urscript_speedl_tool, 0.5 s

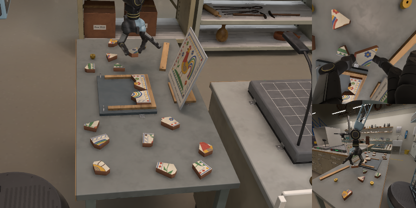R -48 920 1742, 4 100 2, 92 -4 40, 45, tips 0 -35 175, 30 125 157, 0 34 179, -30 126 155. Base. Camera 1013, 4 58 81, 100 -7 0

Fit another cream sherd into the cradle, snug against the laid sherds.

speedl(in_tool([-0.228, -0.121, -0.008, 0.01, -0.04, 1.36]), a=5)
rq_move(204)
set_thumb([0.000, 0.000, 0.000])
set_index([0.000, 0.000, 0.000])
set_middle([0.000, 0.000, 0.000])
set_ring([0.000, 0.000, 0.000])
set_base([0.000, 0.000, 0.000])
